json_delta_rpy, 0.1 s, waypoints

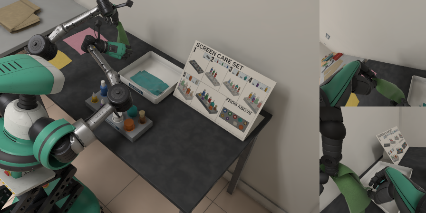R 707 -8 165, 73 23 -64, 32 -95 2, 10, tips 15 35 124, 21 59 125, 4 61 125, -13 58 122, -28 60 110. L 710 43 291, 21 4 -98, -65 -74 -17, 0, tips 15 -44 123, 21 -56 125, 4 -52 124, -13 -50 122, -28 -52 109. Base. Camera -159 -912 1124, 52 41 -75, 62 -78 1

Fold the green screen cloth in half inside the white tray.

{"right": {"position": {"x": 0.2, "y": -1.0, "z": -0.2}, "grip": 0.09, "thumb": {"thumb_x": 0.1, "thumb_y": 1.2, "thumb_z": -0.4}, "index": {"index_x": 0.0, "index_y": -1.2, "index_z": -0.1}, "middle": {"middle_x": 0.0, "middle_y": -0.6, "middle_z": 0.6}, "ring": {"ring_x": 0.0, "ring_y": -1.4, "ring_z": 0.0}, "little": {"little_x": 0.3, "little_y": -0.9, "little_z": 0.0}}, "left": {"position": {"x": 0.2, "y": -0.6, "z": 0.1}, "rotation": {"roll": 0.0, "pitch": -0.1, "yaw": -0.4}, "thumb": {"thumb_x": 1.7, "thumb_y": -8.9, "thumb_z": -3.4}, "index": {"index_x": -0.5, "index_y": 8.0, "index_z": -2.7}, "middle": {"middle_x": 0.1, "middle_y": 0.5, "middle_z": -0.4}, "ring": {"ring_x": 0.0, "ring_y": 0.1, "ring_z": 0.0}, "little": {"little_x": 0.1, "little_y": 0.0, "little_z": 0.0}}}
